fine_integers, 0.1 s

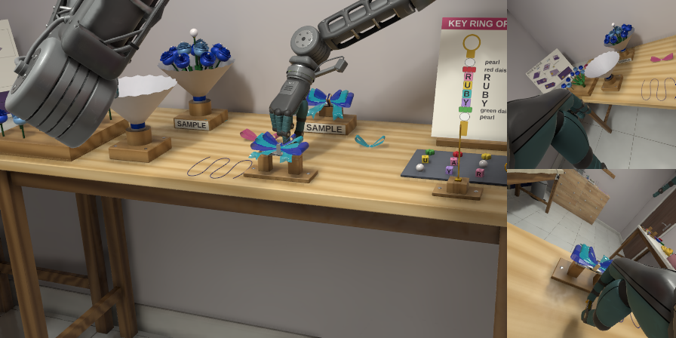R 381 -268 848, 0 0 -100, -9 100 0, 6, tips 15 33 124, 16 62 125, 7 45 63, -10 42 57. L 440 159 1065, 0 -1 -100, -91 42 0, 96, tips 15 12 123, 21 -106 124, 4 -106 125, -13 -107 122. Base. Camera -611 885 1348, 65 -67 -34, -73 -68 -6
38147,-26769,84793,-1437,31377,2,579,1546,3278,12423,1588,6248,12537,683,4466,6341,-995,4176,5659,44016,15947,106452,16856,-26471,61,9600,1510,1199,12309,2109,-10565,12424,398,-10618,12530,-1253,-10687,12155,0,0,0

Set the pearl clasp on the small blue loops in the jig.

38147,-26767,86393,-1430,31377,17,0,1697,4388,12115,1740,5119,12205,682,4490,6331,-995,4276,5559,44000,15931,106478,16858,-26473,57,9600,1503,1195,12310,2112,-10563,12425,397,-10616,12531,-1257,-10688,12155,0,0,0
